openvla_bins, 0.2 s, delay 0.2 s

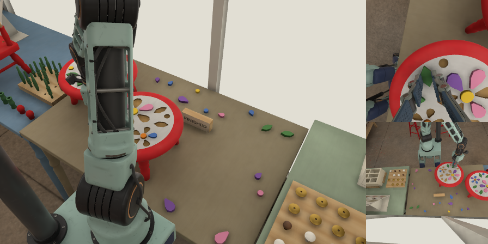R -257 3 1007, 1 68 73, 5 -73 68, 22. Base. Camera 917, -1 -69 -73

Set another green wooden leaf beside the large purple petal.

128 128 128 127 127 129 69 128 128 128
